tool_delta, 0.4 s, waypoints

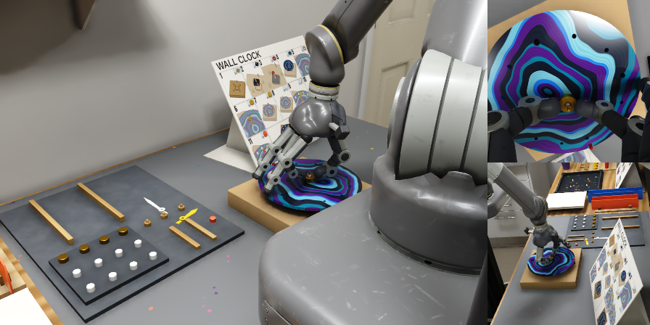R 136 454 845, -10 99 -3, -96 -10 -28, 16, tips 0 -22 157, 30 102 173, 0 17 160, -30 104 172. Base. Camera 529, 0 44 90, 100 1 0

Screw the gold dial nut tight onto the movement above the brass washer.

R499500501500490597485t500501499i500499501m500495498r500497502 B500500500
